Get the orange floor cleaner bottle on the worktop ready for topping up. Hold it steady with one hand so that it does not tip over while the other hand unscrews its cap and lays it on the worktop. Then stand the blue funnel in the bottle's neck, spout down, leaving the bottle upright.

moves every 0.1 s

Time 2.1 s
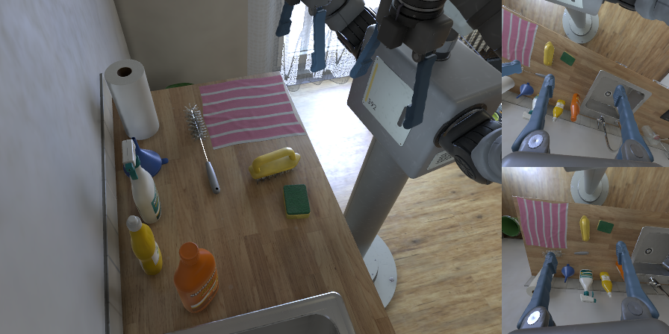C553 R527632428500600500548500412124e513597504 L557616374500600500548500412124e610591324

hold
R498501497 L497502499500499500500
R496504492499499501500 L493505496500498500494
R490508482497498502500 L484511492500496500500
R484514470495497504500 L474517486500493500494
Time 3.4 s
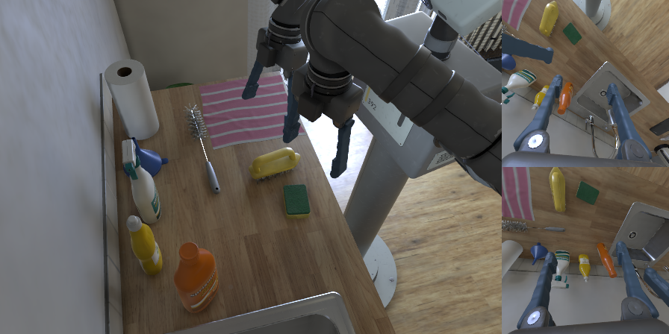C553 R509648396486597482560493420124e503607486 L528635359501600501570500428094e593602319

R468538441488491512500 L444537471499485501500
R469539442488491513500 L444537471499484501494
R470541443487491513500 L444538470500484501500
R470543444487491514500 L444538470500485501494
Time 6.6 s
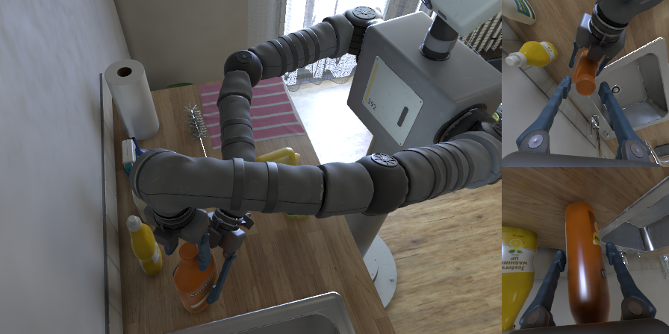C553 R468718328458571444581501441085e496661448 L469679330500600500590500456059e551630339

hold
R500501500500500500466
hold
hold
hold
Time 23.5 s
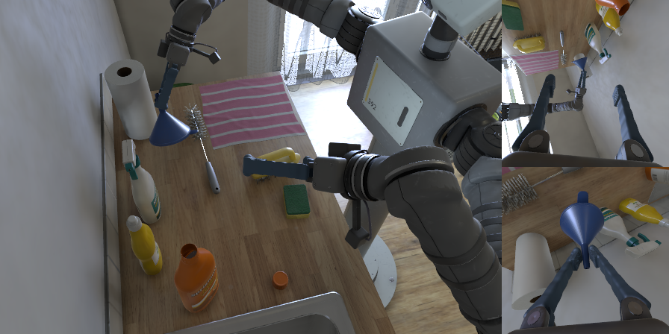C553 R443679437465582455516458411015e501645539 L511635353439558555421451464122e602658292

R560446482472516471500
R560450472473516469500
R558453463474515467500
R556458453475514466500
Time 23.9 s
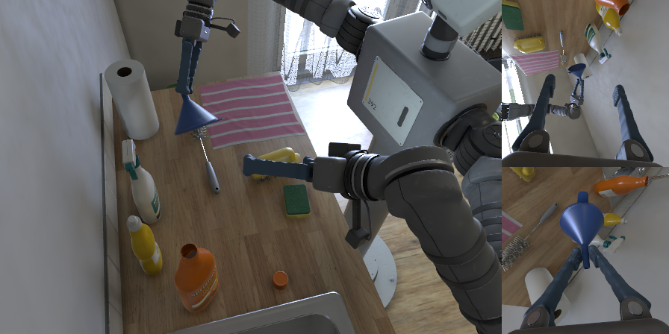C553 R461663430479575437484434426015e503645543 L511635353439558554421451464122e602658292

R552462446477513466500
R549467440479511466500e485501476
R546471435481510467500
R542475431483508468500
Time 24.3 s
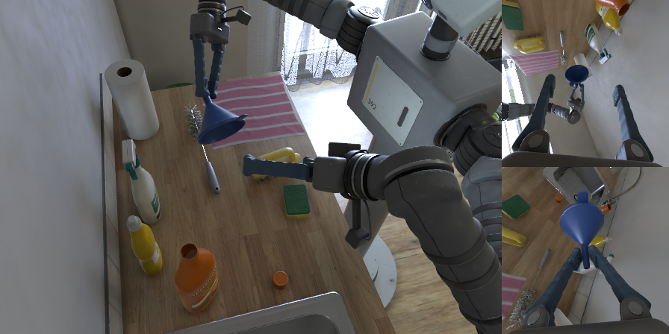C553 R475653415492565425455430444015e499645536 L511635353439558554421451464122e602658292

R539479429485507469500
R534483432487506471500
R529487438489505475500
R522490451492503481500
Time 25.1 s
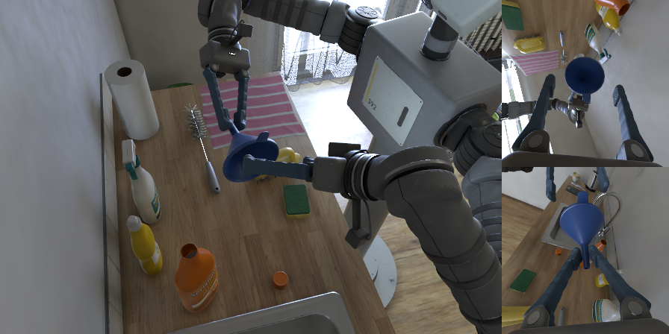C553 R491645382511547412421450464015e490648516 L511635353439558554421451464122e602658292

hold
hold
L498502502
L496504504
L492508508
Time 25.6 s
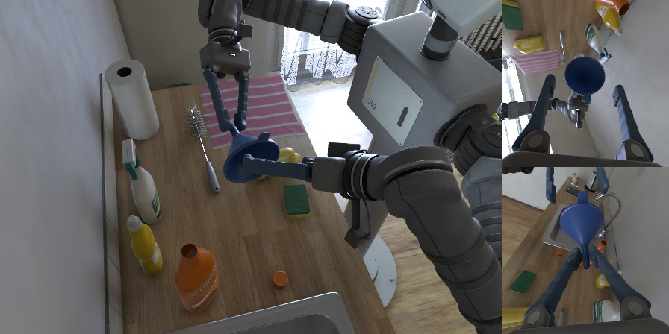C553 R491645382511546412421450464015e490648516 L511635353439558554421451464122e602658292

L488512511499500501500
L484516515
L481518517
L480519518
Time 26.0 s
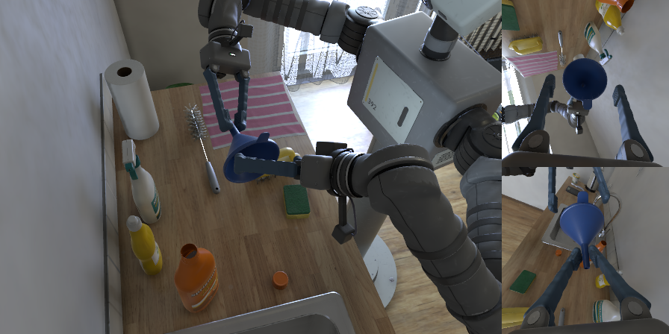C553 R491645382511546412421450464015e490648516 L506639357439558554421450464122e599660293

L480518518
L482517516
L485514514
L489511510
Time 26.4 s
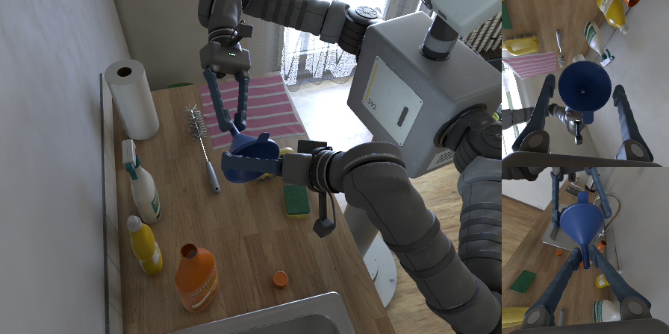C553 R491645382511546412421450464015e490648516 L501644362439558554421450464122e594663295

L492508507
L495505504
hold
L499501501
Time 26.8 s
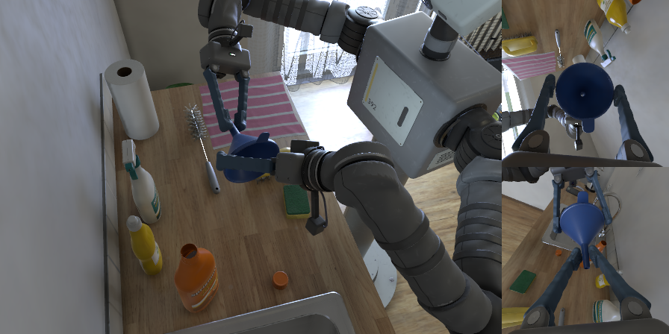C553 R491645382511546412421450464015e490648516 L499647364439558554421450464122e592664295

L500500501500500500485
hold
L500500500
hold
hold
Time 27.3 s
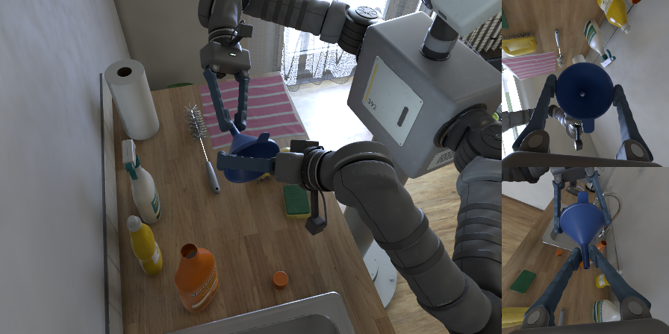C553 R491645382511546412421450464015e490648516 L499647364439558554421450464117e592664295

hold
hold
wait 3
R500500500500500500540
R500500500500500500540
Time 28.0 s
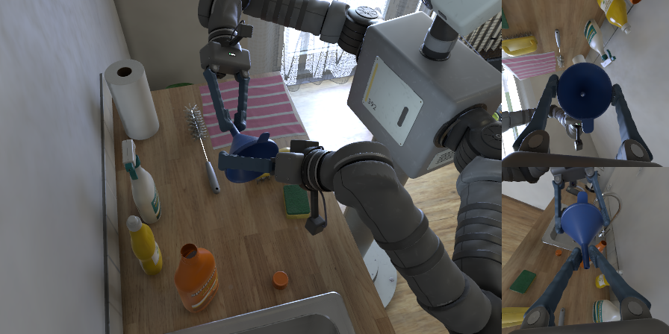C553 R491645382511546412421450464014e490648516 L499647364439558554421450464109e592664295

R500500500500500500540
R500500500500500500540
R500500500500500500522
hold
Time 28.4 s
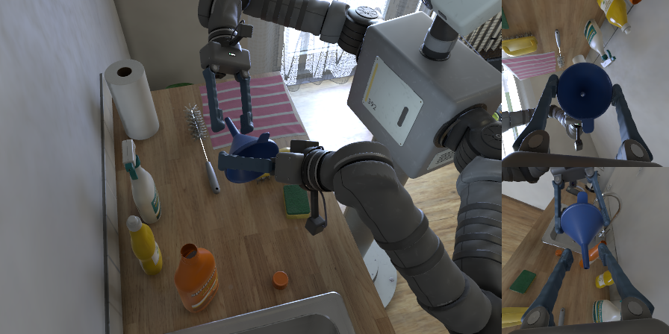C553 R491645382511546412421450464055e490648516 L499647364439558554421450464110e592664295

hold
hold
R499500502
R497500506
R493500515500500500503
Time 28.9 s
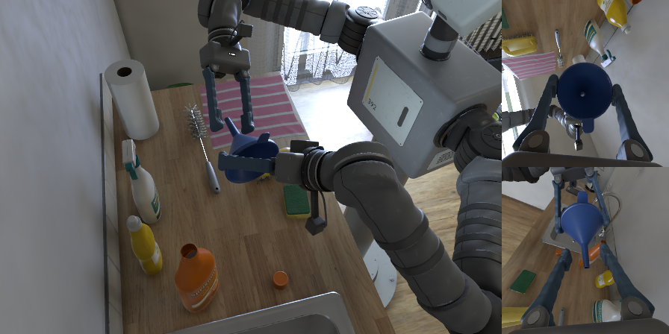C553 R491645382511546412421450464060e490648516 L499647364439558554421450464110e592664295

R489500525
R485500533500500500531 L499499499498501501500
R483500537 L496498496494504504500
R485500533500500500540e510504528 L491496490486508508500
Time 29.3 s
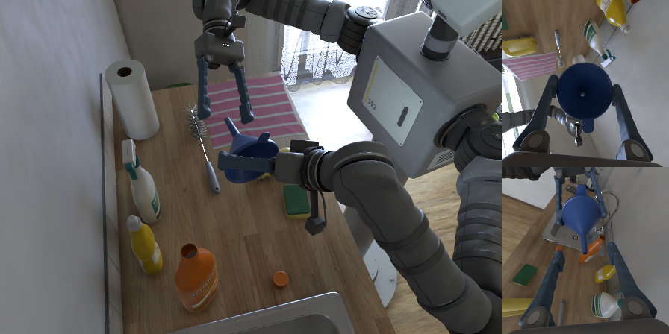C553 R487645391511546412421450464094e492650523 L498646364439558554422448466110e592663295

R488500526500500500530 L484494483476513513500
R492500517 L478491476466519518500
L473490471458524522500
L470490467452528523500
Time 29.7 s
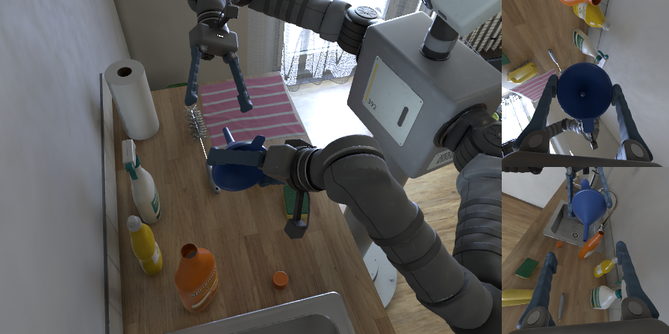C553 R484645398511546412421450464124e494651529 L493644358438563547428430498110e590657296

L468491464449530523500
L467493464447532521500
L466495464446533519500
L467497463446534516500
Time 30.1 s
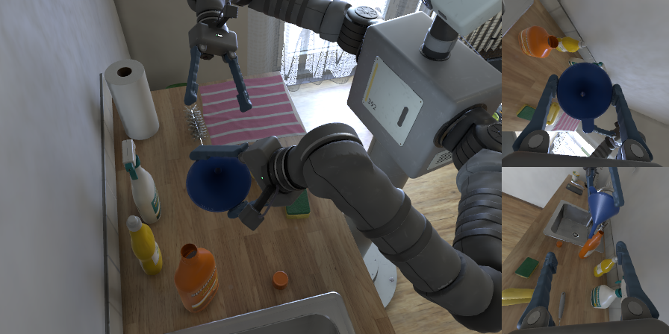C553 R484645398511546412421450464124e494651529 L483642347435569532455431557110e587646299

L467499463445535514500
L468501464447534511500
L471503467451532509500
L475503472459527506500
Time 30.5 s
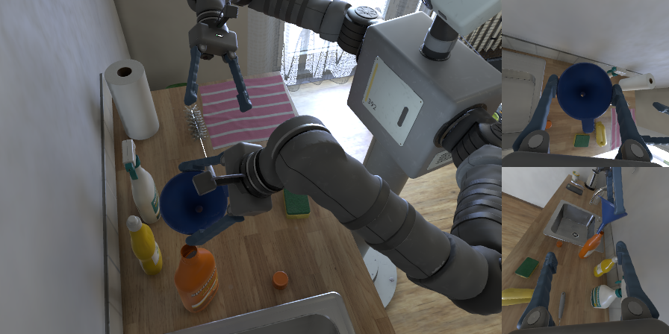C553 R484645398511546412421450464124e494651529 L473642336434574516490471595110e583638303

L482503479469520504500
L488502486479513502500
hold
hold
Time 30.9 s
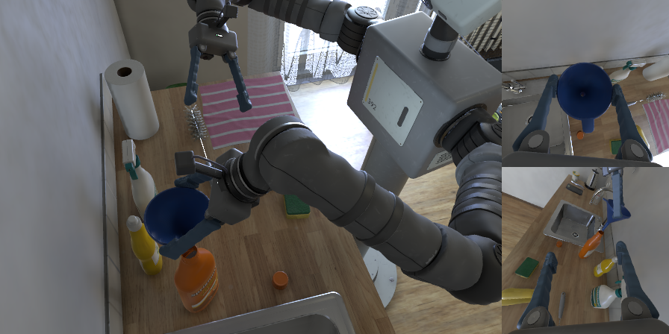C553 R484645398511546412421450464124e494651529 L468643331434574508508497600110e581635305

L499500499498501501500
hold
hold
hold
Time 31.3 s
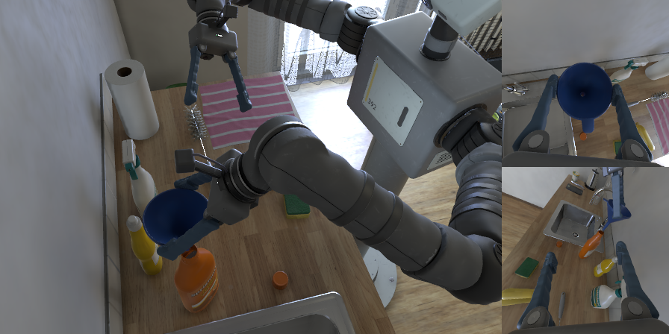C553 R484645398511546412421450464124e494651529 L468643331433574506510500600110e581635305

L500502501
L500505501
L499511501
L499517501
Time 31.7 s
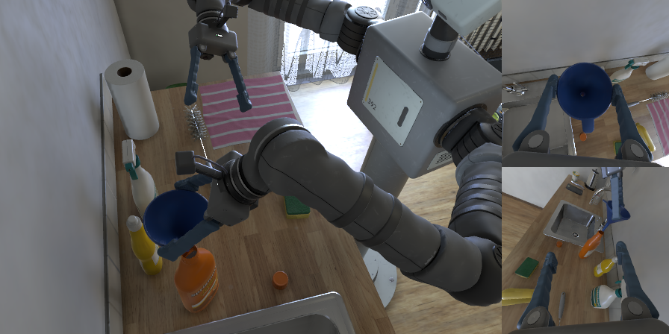C553 R484645398511546412421450464124e494651529 L467644331433574506510500600110e581636305

L500522501
L500526501
L500528500
L500529500
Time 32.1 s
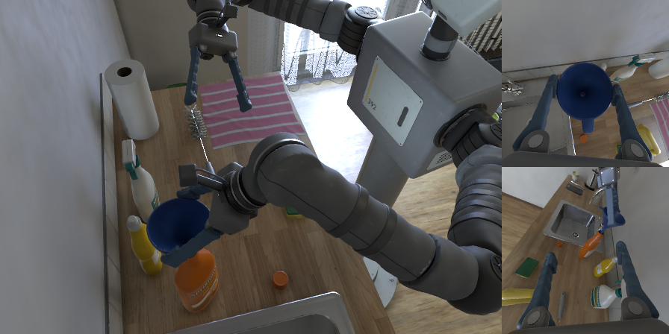C553 R484645398511546412421450464124e494651529 L467653331433574506510500600110e582640303

L500527500
L500525500
L500521500
L500517500
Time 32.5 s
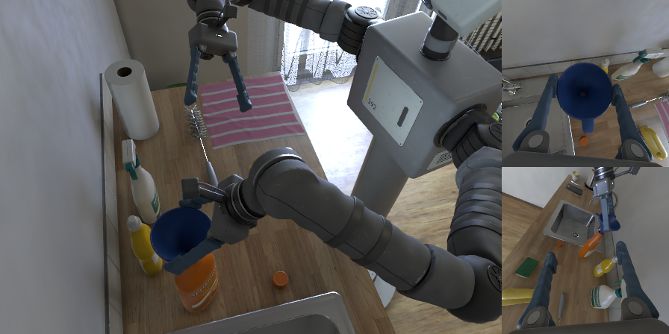C553 R484645398511546412421450464124e494651529 L467660331433574506510500600110e583644301

L500513500
L500509500
hold
R500500500
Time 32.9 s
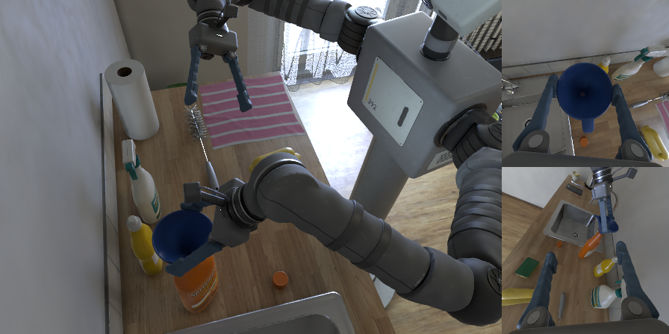C553 R484645398511546412421450464124e494651529 L468662331433574506510500600110e584646301

hold
hold
L500500500
hold
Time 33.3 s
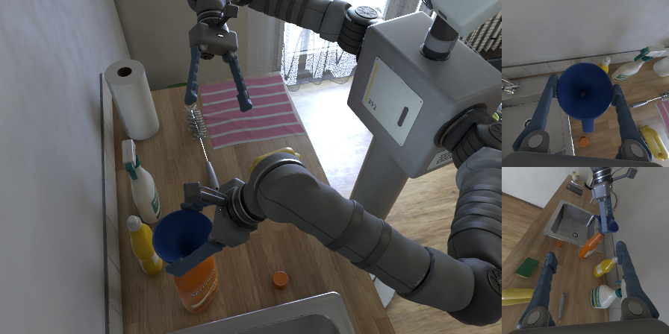C553 R484645398511546412421450464124e494651529 L468662331433574506510500600110e584646301

hold
hold
L500500500
hold
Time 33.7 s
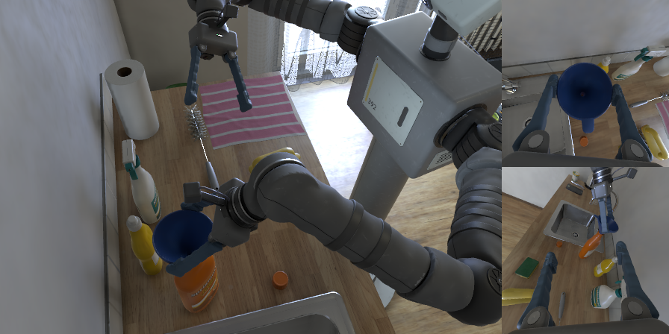C553 R484645398511546412421450464124e494651529 L468662331433574506510500600110e584646301

hold
hold
L500500500500500500514
hold
hold
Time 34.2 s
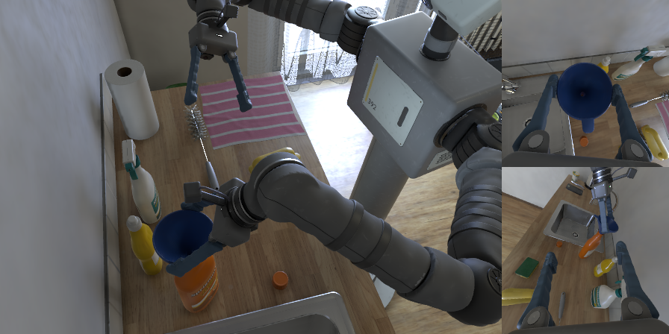C553 R484645398511546412421450464124e494651529 L468662331433574506510500600111e584646301

hold
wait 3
L501499499
L504497499
L510491499
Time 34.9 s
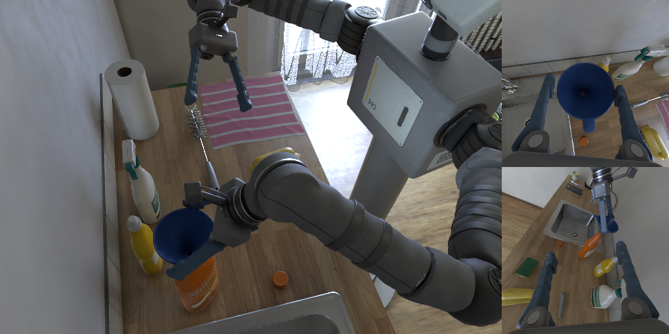C553 R484645398511546412421450464124e494651529 L468662331433574506510500600124e584646301

L518483498
L527475497
L536468497
L545463497
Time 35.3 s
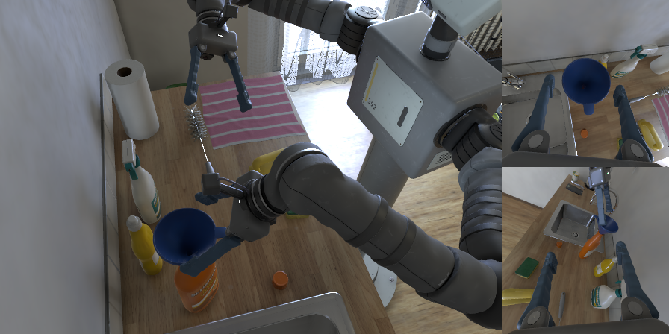C553 R484645398511546412421450464124e494651529 L476654330433574506510500600124e589643299

L551461496
L551462495
L547466496
L537473497
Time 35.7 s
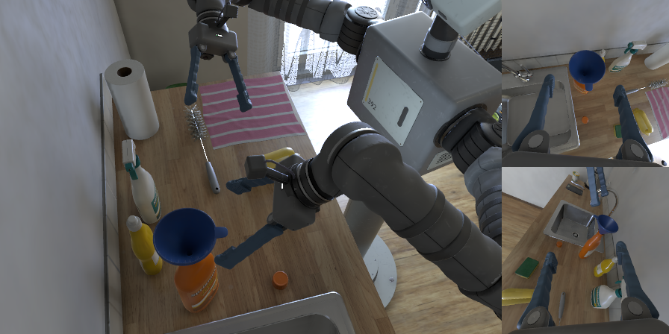C553 R484645398511546412421450464124e494651529 L490644329433574506509500600124e599638296

L527481498
hold
hold
hold
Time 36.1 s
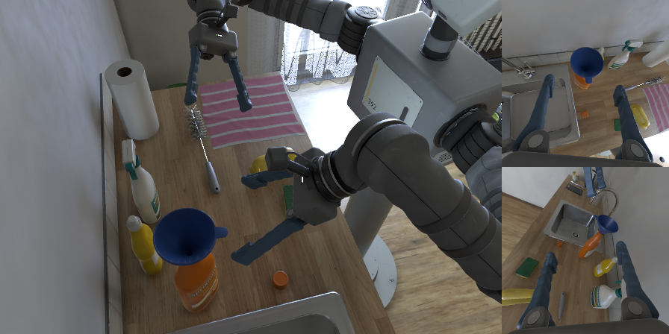C553 R484645398511546412421450464124e494651529 L496639328433574506510500600124e604637295

hold
hold
L500500500
hold
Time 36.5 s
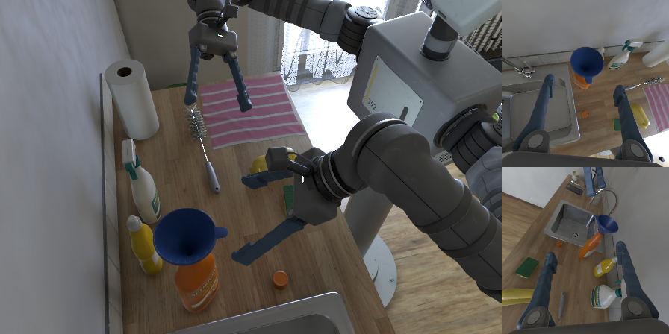C553 R484645398511546412421450464124e494651529 L497639328433574506510500600124e604636295

hold
hold
hold
hold
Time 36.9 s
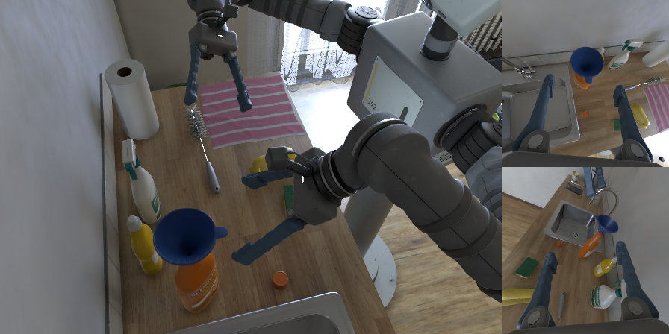C553 R484645398511546412421450464124e494651529 L497639328433574506510500600124e604636295

done
